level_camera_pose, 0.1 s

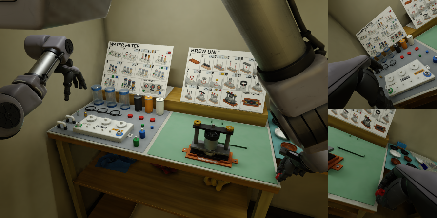R 419 552 544, -22 97 9, 48 3 88, 12, tips 15 32 124, 22 61 125, 5 58 125, -12 41 58, -27 38 53. L -354 333 775, 0 100 0, -18 0 -98, 96, tips 15 12 123, 26 -105 124, 5 -106 125, -16 -106 122, -40 -102 103. Base. Camera 569, 0 47 88, 100 -1 0
R605638386478597509548503588012t500500500i500500500m500500500r500500500l500500500 L412583444500600500482500402096t500500500i500500500m500500500r500500500l500500500 B500500500

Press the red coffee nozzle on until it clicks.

R605634386478597509548503588000t501515495i499493498m500492496r500501498l500501499
